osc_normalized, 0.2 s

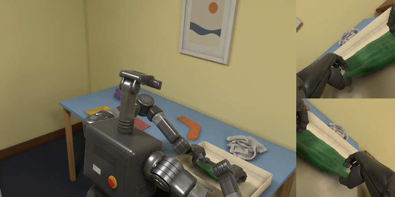R 502 -267 814, 26 0 -97, 97 0 26, 39, tips 15 19 125, 21 73 125, 4 73 125, -13 70 122, -28 74 110. L 511 -60 814, 26 0 -97, -97 0 -26, 37, tips 15 -20 125, 21 -73 125, 4 -72 125, -13 -72 121, -28 -72 110. Base. Camera -591 -732 1721, 66 64 -40, 71 -71 3

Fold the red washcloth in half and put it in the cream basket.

[-0.001, -0.001, 0.002, 0.006, 0.015, -0.001, 0.21, 0.000, 0.000, 0.000, 0.000, 0.000, 0.000, 0.000, 0.000, 0.000, 0.000, 0.000, 0.000, 0.000, 0.000, 0.000, 0.000, -0.002, 0.004, -0.009, 0.013, -0.012, 0.22, 0.000, 0.000, 0.000, -0.002, 0.007, 0.000, 0.000, 0.000, 0.000, 0.000, 0.000, 0.000, 0.000, 0.000, 0.000, 0.000, 0.000, 0.000]
